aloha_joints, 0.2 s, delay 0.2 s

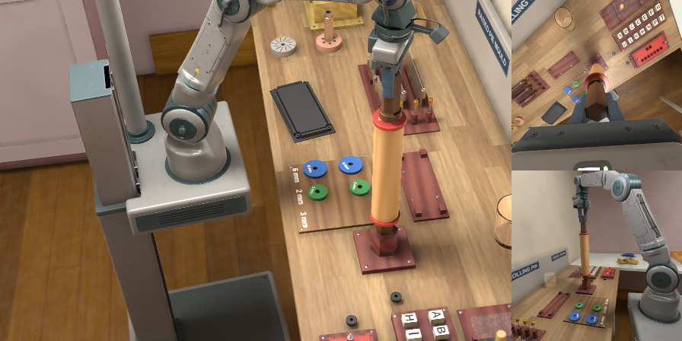R joints 23 20 -25 59 8 102 171, 445 -310 499, 0 0 -100, -58 -81 0, 31. Torso joints 608. Base. Camera 26 -1505 1520, 8 71 -70, 98 -19 -8
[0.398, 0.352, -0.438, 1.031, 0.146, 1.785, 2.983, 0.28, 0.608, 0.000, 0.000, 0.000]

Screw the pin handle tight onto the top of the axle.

[0.398, 0.353, -0.437, 1.031, 0.146, 1.785, 2.983, 0.46, 0.608, 0.000, 0.000, 0.000]
